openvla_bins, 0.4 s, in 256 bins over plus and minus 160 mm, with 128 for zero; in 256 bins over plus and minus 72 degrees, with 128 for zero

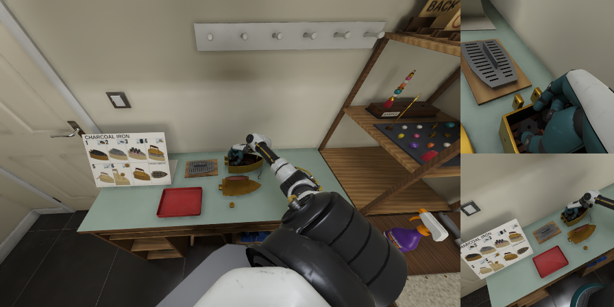R 19 39 908, -31 77 56, -68 -59 43, 19, tips 15 23 124, 16 71 125, 6 44 74, -10 41 66, -22 39 59. Base. Camera 761, 0 -70 -72

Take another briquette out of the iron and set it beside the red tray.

127 140 140 128 128 128 52 128 128 128 128 128 128 128 128 128 128 128 128 128 128 128 128 128 128
